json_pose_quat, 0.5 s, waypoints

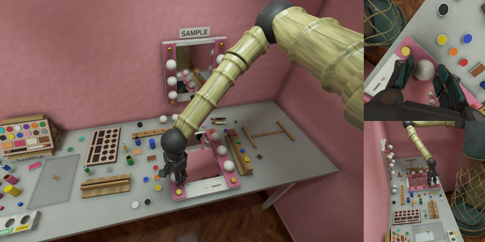R 509 -236 876, 0 0 -100, 97 -24 0, 56. Camera 284 7 1541, 43 -55 -72, -79 -61 0
{"arm": {"position": [0.509, -0.236, 0.876], "rotation": [0.001, -0.787, -0.617, 0.000], "gripper": 0.056}}

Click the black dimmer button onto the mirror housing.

{"arm": {"position": [0.545, -0.248, 0.912], "rotation": [-0.005, -0.757, -0.654, 0.003], "gripper": 0.046}}
